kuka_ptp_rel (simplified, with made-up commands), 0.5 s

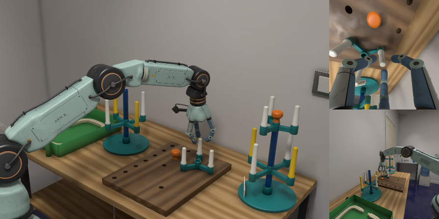R joints 43 49 46 8 70 -11, 505 -464 124, 11 -8 -99, 83 -54 14, 38, tips 0 -28 146, 23 14 146, -23 13 146. Torso joints 214. Base. Camera -902 -734 821, 89 26 -38, 29 -96 2

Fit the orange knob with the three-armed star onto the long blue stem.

PTP_REL {A1 -3.89, A2 -13.12, A3 22.88, A4 -0.44, A5 -12.91, A6 -4.86}
GRIP(53.2)
SET_thumb({thumb_x 0.0, thumb_y 0.9, thumb_z 0.0})
SET_index({index_x -1.4, index_y -0.4, index_z 0.5})
SET_middle({middle_x 1.2, middle_y -0.6, middle_z 0.0})
